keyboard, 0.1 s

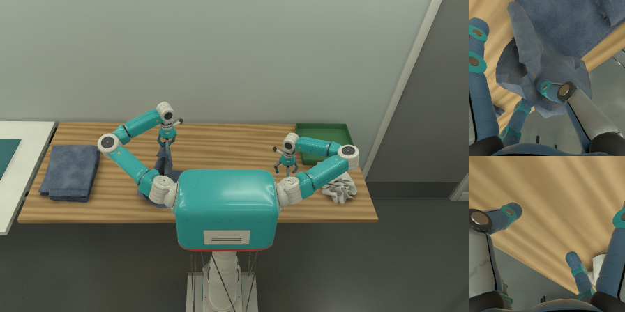R 333 1497 1376, 0 100 -2, 100 0 3, 70, tips 0 -42 123, 95 0 110, 0 42 123, -92 0 113. L -271 1348 1396, 0 100 0, 100 0 3, 2, tips 0 -6 120, 75 0 122, 0 -22 118, -76 0 122. Base. Camera 1643, 3 71 70, 100 -4 0

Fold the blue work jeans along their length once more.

L> a5 f2 x2
